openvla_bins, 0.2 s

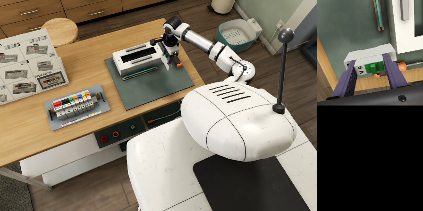R 45 -249 1219, -7 44 90, -43 -82 37, 44. Base. Camera 1118, 8 -44 -89

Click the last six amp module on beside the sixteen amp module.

103 130 99 128 128 128 80 128 128 128
